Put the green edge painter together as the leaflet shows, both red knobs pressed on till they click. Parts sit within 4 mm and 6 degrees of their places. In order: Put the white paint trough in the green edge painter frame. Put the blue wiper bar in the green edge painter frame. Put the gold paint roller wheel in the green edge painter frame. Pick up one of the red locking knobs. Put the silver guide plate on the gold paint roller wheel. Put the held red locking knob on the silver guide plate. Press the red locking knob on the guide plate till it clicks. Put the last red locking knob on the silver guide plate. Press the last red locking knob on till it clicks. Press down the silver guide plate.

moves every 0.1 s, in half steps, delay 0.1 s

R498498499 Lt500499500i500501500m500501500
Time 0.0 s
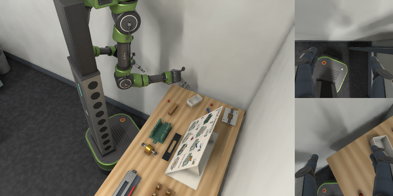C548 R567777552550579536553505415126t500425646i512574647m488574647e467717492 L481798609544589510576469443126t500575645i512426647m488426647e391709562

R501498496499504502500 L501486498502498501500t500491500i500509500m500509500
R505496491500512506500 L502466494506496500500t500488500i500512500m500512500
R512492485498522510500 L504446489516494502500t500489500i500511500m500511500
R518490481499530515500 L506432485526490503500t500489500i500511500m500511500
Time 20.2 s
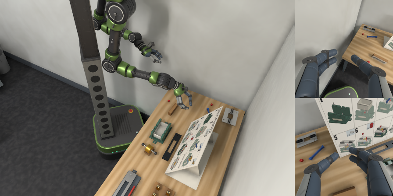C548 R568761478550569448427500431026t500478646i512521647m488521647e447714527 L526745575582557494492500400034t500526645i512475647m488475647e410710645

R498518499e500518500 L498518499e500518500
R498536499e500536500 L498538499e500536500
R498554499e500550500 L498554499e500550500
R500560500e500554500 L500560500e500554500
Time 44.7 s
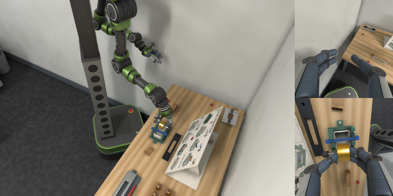C548 R527776454490599506414488549023t500480644i512520647m488520646e462716526 L526745575582557494492500400034t500526645i512475647m488475647e410710645

hold
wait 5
R497508503499498502500
R496518505501498503500
R496522505
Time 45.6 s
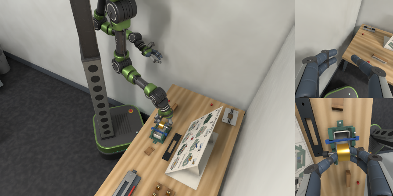C548 R527776454490599506414488549023t500480644i512520647m488520646e462716526 L526745575582557494492500400034t500526645i512475647m488475647e410710645

R497516501
R497512501
R497510501
R495506502
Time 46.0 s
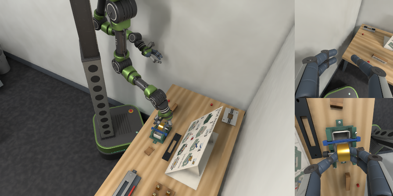C548 R526780455489599507413487548023t500480644i512520647m488520646e462717526 L526745575582557494492500400034t500526645i512475647m488475647e410710645

R494504504
R494502504
R495502502499500497500
R495506502497500497500
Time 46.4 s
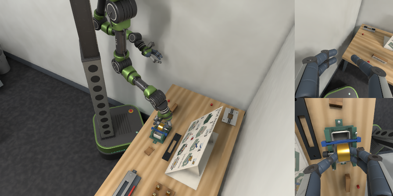C548 R526782455489599506413487548023t500480644i512520647m488520646e462716527 L526745575582557494492500400034t500526645i512475647m488475647e410710645

R495508502496500494500t500533483
R495510502496500492500
R495510502496500492500
R497510501496500494500
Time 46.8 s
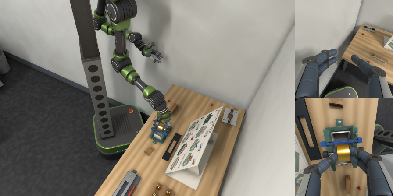C548 R525784455493600504413491548023t500480644i512520647m488520646e461716529 L526745575582557494492500400034t500526645i512475647m488475647e410710645

R497512501498500495500
R497508501497500497500
hold
R498498499
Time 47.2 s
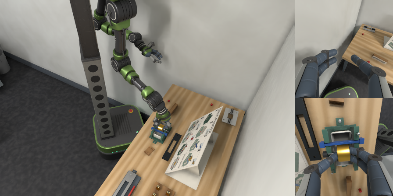C548 R525786455495600503413495549023t500480644i512520647m488520646e460716530 L526745575582557494492500400034t500526645i512475647m488475647e410710645

hold
hold
R498500499t500518493i500484494m500485494
Rt500499500i500499500m500499500
Rt500499500i500501500m500501500
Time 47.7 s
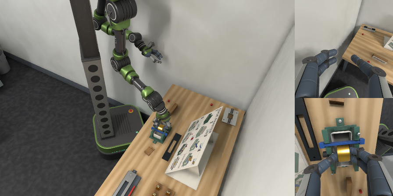C548 R525787455495600502413495549024t500479645i512520647m488520646e460716530 L526745575582557494492500400034t500526645i512475647m488475647e410710645

Rt500498500i500502500m500502500
Rt500497500i500503500m500503500
Rm500503500
Ri500503500
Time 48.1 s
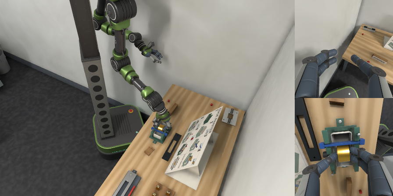C548 R525787455495600502413495549029t500476645i512523647m488523646e460716530 L526745575582557494492500400034t500526645i512475647m488475647e410710645

hold
Rt500498500
Rt500497500i500503500
R499502502m500502500
hold
Ri500503500
Rm500502500
hold
Rt500497501i500503501m500503501
hold
R499490502 L500488500
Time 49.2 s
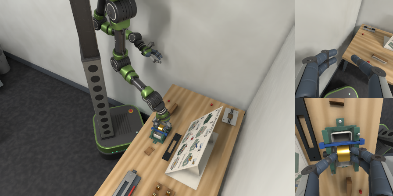C548 R525787455495600502413495549032t500475644i512524646m488524646e460716530 L526745575582557494492500400034t500526645i512475647m488475647e410710645

R499470502t500496501i500503501 L500468500
R509448503496494499500t500503500i500497500m500497500 L500442500
R525436507488484498500t500519494i500484496m500484496 L500420500
R541436515482474498500t500502501i500497500m500497500 L500412500
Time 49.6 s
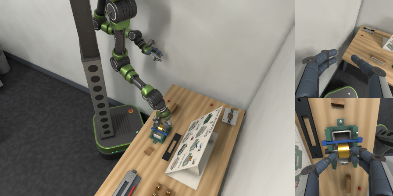C548 R527780456496600500411496546025t500479644i512521646m488521646e459716530 L526737575582557494492500400034t500526645i512475647m488475647e411710645

R554442522475468497500t500506499i500494499m500494499 L499422502
R561446525472464496500t500493503i500505502m500505502 L499444502
R562448527470462495500i500503501 L500468500
R562446527470460495500m500504501
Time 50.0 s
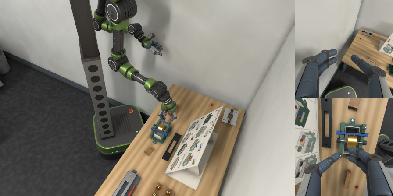C548 R537770459499599484404504527025t500479645i512520646m488520646e455715530 L526726575582557494492500400034t500526645i512475647m488475647e412711644

R562444529470460495500
R562442529470462495500
R558444532470462493500
R557444532470462493500
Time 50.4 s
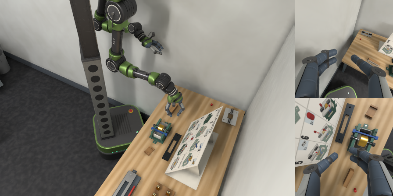C548 R547761464507594467400509503028t500477646i512521647m488522647e452715528 L526726575582557494492500400034t500526645i512475647m488475647e412711644

R557444532470462493500
R554444533472462494500
R555442531470460493500
R555442531470460493500
